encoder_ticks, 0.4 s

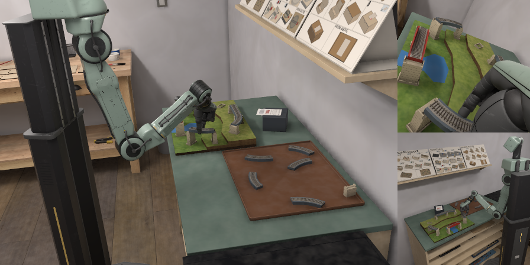R joints -35 6 118 34 -99 -34, 358 354 98, -13 6 -99, 10 99 4, 13, tips 20 32 148, 21 76 150, 8 54 76, -14 52 67. Torso joints 705. Base. Camera 744 -1348 876, -21 88 -42, 98 20 -6
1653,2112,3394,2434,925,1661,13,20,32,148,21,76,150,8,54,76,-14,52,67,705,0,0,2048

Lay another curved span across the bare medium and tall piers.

1654,2108,3386,2435,936,1651,0,21,42,146,22,65,147,8,53,76,-14,52,67,705,0,0,2048
